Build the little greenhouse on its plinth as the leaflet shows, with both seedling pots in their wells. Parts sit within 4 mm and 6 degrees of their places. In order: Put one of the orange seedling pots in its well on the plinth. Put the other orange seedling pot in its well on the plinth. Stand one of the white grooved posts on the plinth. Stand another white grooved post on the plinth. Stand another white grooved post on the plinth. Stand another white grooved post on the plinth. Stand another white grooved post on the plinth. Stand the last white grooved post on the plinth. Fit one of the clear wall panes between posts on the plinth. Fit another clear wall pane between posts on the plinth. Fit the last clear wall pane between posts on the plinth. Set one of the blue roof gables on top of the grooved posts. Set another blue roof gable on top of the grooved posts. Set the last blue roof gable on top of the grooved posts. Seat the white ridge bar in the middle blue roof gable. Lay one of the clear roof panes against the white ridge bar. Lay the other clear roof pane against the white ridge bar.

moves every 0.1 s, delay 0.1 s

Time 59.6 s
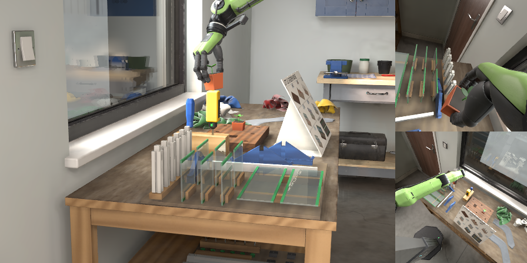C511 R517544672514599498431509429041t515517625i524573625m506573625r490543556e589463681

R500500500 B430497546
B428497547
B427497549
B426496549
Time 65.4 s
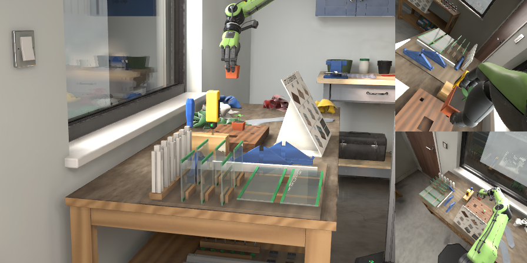C511 R535544760500600500474500403041t515517625i524573625m506573625r490543556e601462790

R500513500e500513500
R500518500e500517500
R500522500e500521500
R500526500e500523501
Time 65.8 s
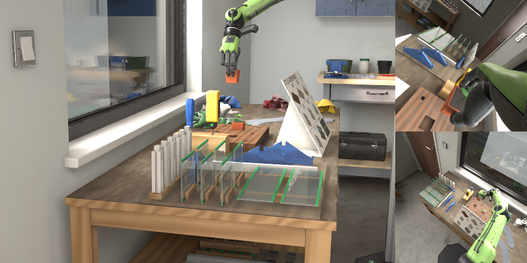C511 R535550760500600500474500403041t515517625i524573625m506573625r490543556e602469790

R500528500e501523501
R500526500e500523501
R499523500e500522500
R499522499e500522499
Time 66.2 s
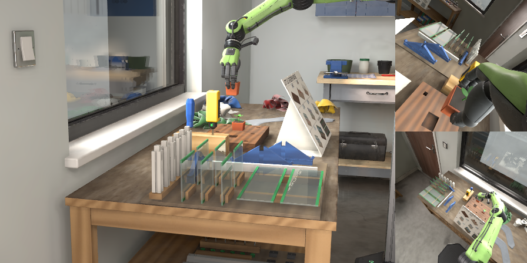C511 R536562761499600500474500403041t515517625i524573625m506573625r490543556e602480791

R499523499e500522500
R499523500e500522500
R499523500e500522500
R499522500e500522500
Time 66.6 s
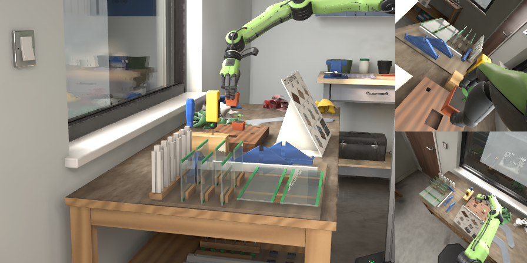C511 R536571760499600500474500403041t515517625i524573625m506573625r490543556e602487791

R499523500e500522500
R499522500e500522500
R499522499e500522500
R499523499e500522500
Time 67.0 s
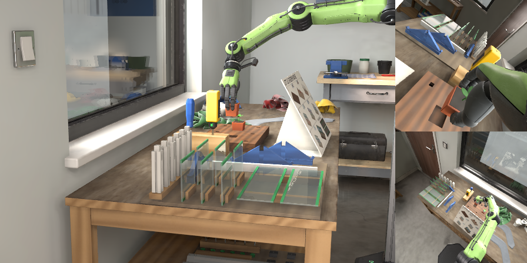C511 R536582761499600500474500403041t515517625i524573625m506573625r490543556e602500791

R499524500e500522500
R499524500e500522500
R499522500e500522500
R499519500e500521499
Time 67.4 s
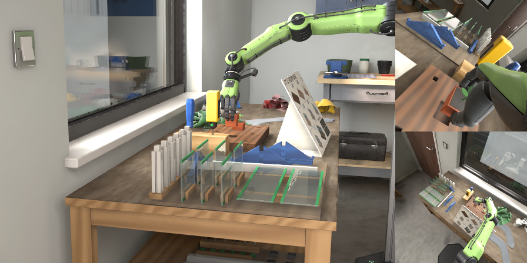C511 R536592760499600500474500404041t515517625i524573625m506573625r490543556e602510791

R499515500e499519498
R500509500e500512499
hold
R501500500
